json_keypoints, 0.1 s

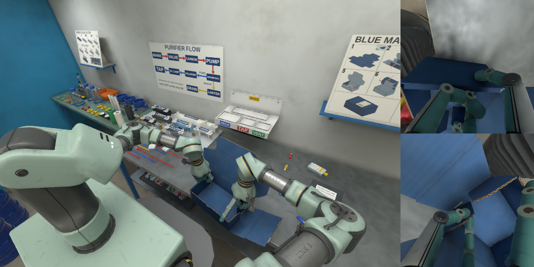R 443 -100 65, -9 3 -100, -19 98 4, 65, tips 0 -2 143, 94 52 132, -7 9 140. L 475 103 63, 13 -11 -98, 84 55 5, 22, tips 0 24 139, -19 7 93, -11 5 144. Base. Camera 22 -254 784, 63 50 -59, 57 -82 -8
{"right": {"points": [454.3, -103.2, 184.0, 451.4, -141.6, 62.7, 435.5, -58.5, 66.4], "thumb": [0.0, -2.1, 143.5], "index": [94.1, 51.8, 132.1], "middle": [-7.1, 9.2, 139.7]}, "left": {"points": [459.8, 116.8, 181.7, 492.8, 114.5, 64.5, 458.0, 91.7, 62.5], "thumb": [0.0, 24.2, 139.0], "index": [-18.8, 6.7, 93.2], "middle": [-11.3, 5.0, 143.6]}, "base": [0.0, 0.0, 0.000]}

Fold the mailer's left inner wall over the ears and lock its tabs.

{"right": {"points": [454.5, -103.0, 181.5, 452.1, -140.5, 60.3, 437.1, -59.8, 63.5], "thumb": [0.0, 7.9, 137.3], "index": [90.9, 52.0, 134.6], "middle": [3.7, -4.3, 130.1]}, "left": {"points": [458.9, 115.3, 181.6, 490.5, 111.7, 64.3, 458.2, 90.9, 62.5], "thumb": [0.0, 23.2, 136.1], "index": [-18.6, 6.7, 93.5], "middle": [-4.4, 9.1, 142.9]}, "base": [0.1, -0.1, 0.000]}
